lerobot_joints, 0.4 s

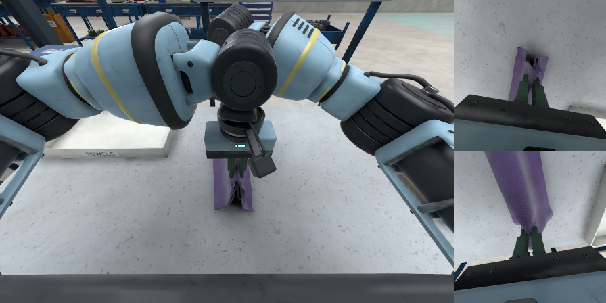R joints 122 6 -74 70 75 -100 60, 607 -8 138, 19 0 -98, -2 100 0, 9. L joints 129 11 -82 106 102 -96 98, 392 -20 137, -3 0 -100, -2 100 0, 9. Torso joints 344. Base. Head 0 50. Camera 212 0 420, 64 0 -77, 0 -100 0
{"right_j1.pos": 121.8, "right_j2.pos": 6.5, "right_j3.pos": -74.2, "right_j4.pos": 70.5, "right_j5.pos": 75.3, "right_j6.pos": -100.0, "right_j7.pos": 60.2, "right_grip.pos": 8, "left_j1.pos": 129.3, "left_j2.pos": 10.8, "left_j3.pos": -82.3, "left_j4.pos": 106.2, "left_j5.pos": 101.7, "left_j6.pos": -96.5, "left_j7.pos": 97.6, "left_grip.pos": 8, "t1.pos": 343.5, "forward.pos": 0.0, "left.pos": 0.0, "turn_left.pos": 0.0, "pan.pos": -0.1, "tilt.pos": 50.0}

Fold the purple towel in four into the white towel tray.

{"right_j1.pos": 125.0, "right_j2.pos": 6.0, "right_j3.pos": -72.0, "right_j4.pos": 69.2, "right_j5.pos": 76.4, "right_j6.pos": -103.1, "right_j7.pos": 62.0, "right_grip.pos": 5, "left_j1.pos": 132.3, "left_j2.pos": 11.9, "left_j3.pos": -78.9, "left_j4.pos": 106.3, "left_j5.pos": 104.4, "left_j6.pos": -99.6, "left_j7.pos": 94.5, "left_grip.pos": 4, "t1.pos": 343.4, "forward.pos": 0.1, "left.pos": 0.0, "turn_left.pos": 0.0, "pan.pos": -0.1, "tilt.pos": 50.0}
